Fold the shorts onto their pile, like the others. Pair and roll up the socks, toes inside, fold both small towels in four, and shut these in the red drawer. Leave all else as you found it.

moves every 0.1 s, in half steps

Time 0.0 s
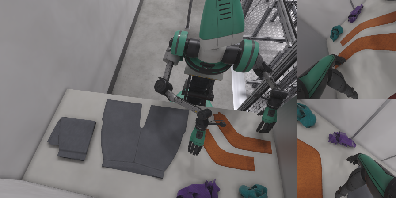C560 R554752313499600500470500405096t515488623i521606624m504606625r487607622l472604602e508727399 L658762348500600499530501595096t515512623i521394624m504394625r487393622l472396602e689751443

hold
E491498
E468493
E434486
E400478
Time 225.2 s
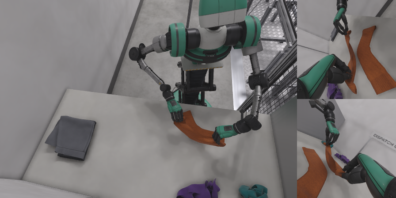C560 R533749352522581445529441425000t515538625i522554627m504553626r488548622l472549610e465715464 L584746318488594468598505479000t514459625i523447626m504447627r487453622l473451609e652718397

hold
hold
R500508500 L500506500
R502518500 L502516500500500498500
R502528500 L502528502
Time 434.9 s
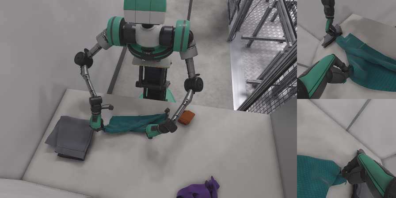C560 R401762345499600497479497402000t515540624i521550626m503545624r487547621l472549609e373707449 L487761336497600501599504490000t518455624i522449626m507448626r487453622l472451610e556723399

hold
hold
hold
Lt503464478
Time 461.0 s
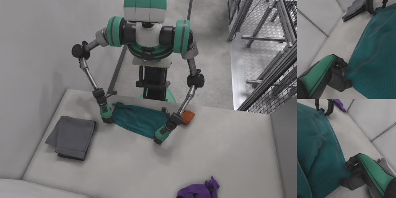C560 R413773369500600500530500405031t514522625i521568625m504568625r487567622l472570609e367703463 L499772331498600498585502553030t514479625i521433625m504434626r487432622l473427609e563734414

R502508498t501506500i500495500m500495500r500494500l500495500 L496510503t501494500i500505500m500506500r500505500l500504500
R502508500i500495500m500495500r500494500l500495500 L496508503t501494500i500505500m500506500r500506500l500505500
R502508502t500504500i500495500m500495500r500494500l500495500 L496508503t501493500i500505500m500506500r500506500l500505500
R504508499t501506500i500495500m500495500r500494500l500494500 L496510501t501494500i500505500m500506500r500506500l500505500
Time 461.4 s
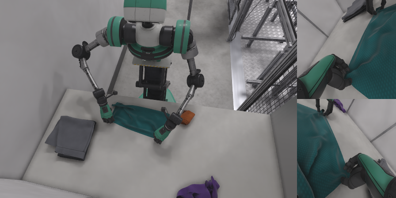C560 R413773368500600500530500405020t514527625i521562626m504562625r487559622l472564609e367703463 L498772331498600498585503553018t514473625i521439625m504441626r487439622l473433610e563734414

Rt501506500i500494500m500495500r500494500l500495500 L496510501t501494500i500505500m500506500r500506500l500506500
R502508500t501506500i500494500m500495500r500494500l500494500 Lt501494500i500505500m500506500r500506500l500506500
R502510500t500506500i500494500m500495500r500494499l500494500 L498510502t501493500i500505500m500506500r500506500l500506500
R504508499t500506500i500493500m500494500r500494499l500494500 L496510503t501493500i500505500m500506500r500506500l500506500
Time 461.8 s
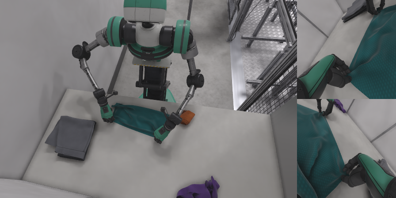C560 R414773368500600500530500405008t515533625i521556626m504557626r487551622l472556610e368703462 L497771331498600498585503553005t514466625i521446626m504447626r487447622l472440610e563734414

Rt500506500i500493500m500494500l500494500 Lt501493499i500505499m500506499r500506500l500506500
R502510500t501507499i500493498m500494499l500495500 L498510502t501492499i500506499l500506500
Rt501507499i500495498m500494499 L498510502t501489497l500507500
R500508500t501503499i500497499m500496499 Lt503475490i499512495m500507496
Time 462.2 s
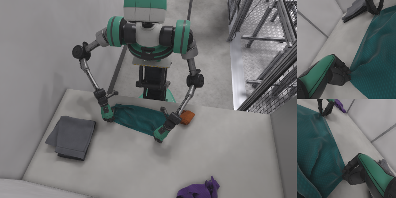C560 R415773368500600500530500405000t514538625i521551625m504550625r487548621l472550610e368704462 L497771332498600498585503553000t514464626i521449626m504450626r487453622l472448610e563734414

Rt503517494i499492497m500497498 Lt505462481i498520491m501512494
Rt505530486i498483493m501493496 Lt506458477i497522489m501513493
R498508500t507540478i498478489m501491494
Rt506533481 Lt506460478
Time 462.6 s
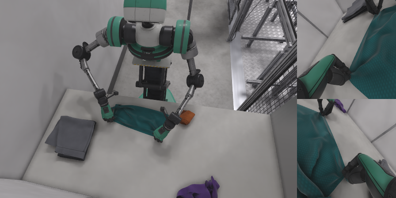C560 R415773368500600500530500405000t514545622i521548625m504549624r487547621l472549610e368704462 L497772332498600498585503553000t515461625i521449626m505450626r487453622l472451610e562734414

Lm499513493
R498508500
Rm501490495
Lm500514493
hold
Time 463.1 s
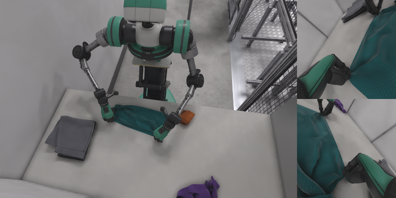C560 R415773368500600500530500405000t513547622i521548625m504550624r487547621l472549610e368704462 L497771332498600498585503553000t515461625i522449626m505450626r487453622l472451610e562734414

Ri498480490
Lt505460478i497523489
L502508498
R498502498t507531481 L502504498
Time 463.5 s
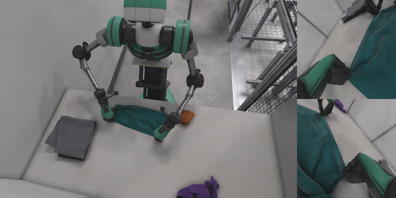C560 R415773368500600500530500405000t513547622i521547625m504550624r487547621l472549610e368704462 L496771332498600498585503553000t515460625i521449626m503451626r487453622l472451610e562734414

R498494498 L502496500i497523488
R498484498m501489495 L500486500
R500472498500498500500 L500474500i497524488
R500466500t508530482 L500468500
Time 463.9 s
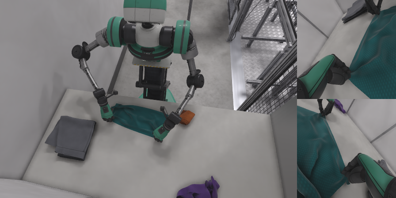C560 R415771367500600500530500405000t512549621i521547625m502550625r487547621l472549610e367703462 L496770332498600499585502553000t515459624i522448626m503451627r487453622l472451610e563734414

R500466500i497480489 L500468500
R500468498 L500470500
R500474498500498500500t508530482m503489494 L500474500
R500480498t503494503i500504501m502501500r500503500l500501500 L500480500502502500500
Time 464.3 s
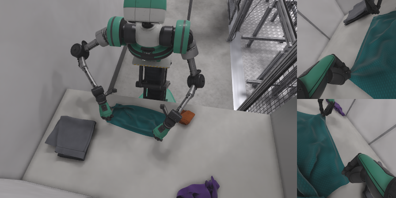C560 R415764367500600500532500405000t513550621i521545624m503550625r487547621l472549610e366700463 L497763332498600499585503553000t515459624i522448626m503451627r487453622l472451610e563733412

R500486498t503499501i499502500m501499499l501504500 L500486500
R500492500t504519491i498490495m499492496 L500492500
Rt505521489i498487493l500502500
R500498500t504514493i499491496m501494497
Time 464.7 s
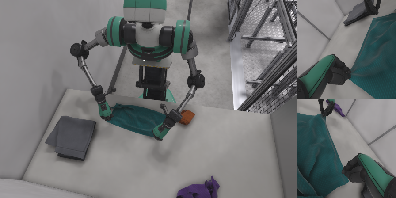C560 R415762367500600500532500405000t513551621i521547624m503552626r487550621l473553609e366700463 L497761332498600499585502552000t515459624i522448626m503451627r487453622l472451610e563732412

Rt502504497i500497499m500496498
Rt501497500i501501501m500498499
Rt500495501i500502502m500499500
Rt500496501
hold
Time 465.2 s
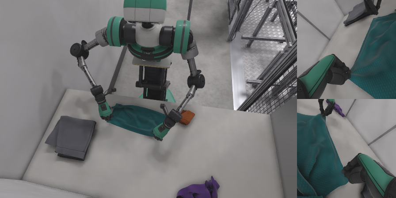C560 R414762367500600500532500405000t513548621i523548625m503551626r487550621l472553609e366700463 L497761332498600499585502552000t515459624i522448626m503451627r487453622l472451610e563732411

Rt500496501i501502501
Rt500496500
hold
Rt499497500i501503501
Rt499495501i502505502m499503501r500503501l500502500 L498500500
R500502500t498483503i502515504m499513503r500513502l498508501 L498502500
R498502500500498500500t498470502i502526503m498526502r499524501l499523501
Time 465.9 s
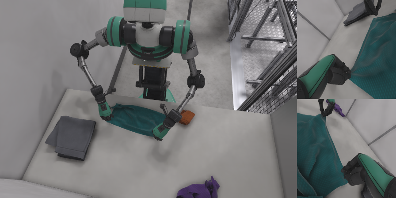C560 R415762367500600500532500405000t512542621i525553627m502555627r487555622l472555610e366700463 L496761332498600499585502552000t515459624i522448626m503451627r487453622l472451610e563732411

R498504502t500469501i501525501m500527500r500526500l500526500 L498502502
R496504503500498500500t501480500i500520499m501519499r501517499 L496502503
R498504502500496500500t502491500i498511498m502508498r501508499l502510498 L496500503498498500500
R498502500i497506498l501504499 L496500501
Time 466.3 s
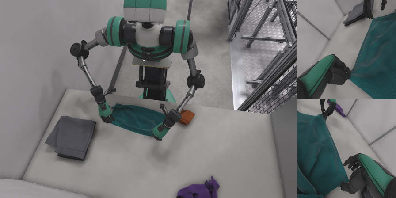C560 R414763367500600500534500406053t513512623i525580628m503581627r487580622l472581610e366700463 L496761332498600499585502552000t515459624i522448626m503451627r487453622l472451610e563733412

R498502500500498500500t501500501 L496502501
R498504502500498500500i498500499 L496502501
R496504503500496500500t501501501 L496502503
R496504503i499499499 L496502503
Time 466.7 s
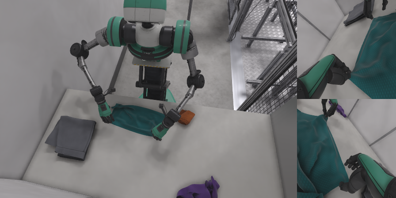C560 R414764368500600500536500407054t514512624i522581626m504581626r487580622l472583609e366699463 L495762333498600499585503553000t515459624i522448626m503451627r487453622l472451610e563733412

R496504501500498500500m500499499 L496502503
R498504502500498500500t501501500
R500504502500498500500 L496500501
R500502502500498500500 L496500501
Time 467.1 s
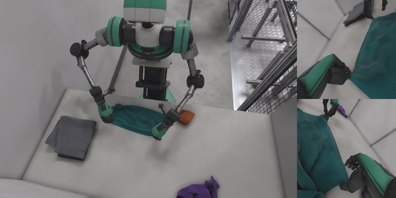C560 R413765368500600500537500407052t514513624i521580625m504580625r487580622l472583609e366699463 L494762333498600499585502553000t515459624i522448626m503451627r487453622l472451610e562733412

R498502500500498500500
hold
L500500502
hold
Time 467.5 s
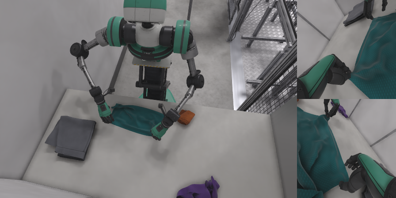C560 R413765368500600500538500408052t515513624i521580625m504580625r487580622l472583609e366699463 L494762333498600499585503553000t515459624i522448626m503451627r487453622l472451610e562733412

L500500500
hold
R500502500
R500506500
R500512500
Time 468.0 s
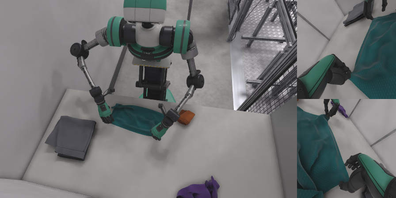C560 R413766368500600500538500408052t515513624i521580625m504580625r487580622l472583609e366700463 L494762333498600499585503553000t515459624i522448626m503451627r487453622l472451610e562733412

R500518502
R500520502
R502520500
R502516500
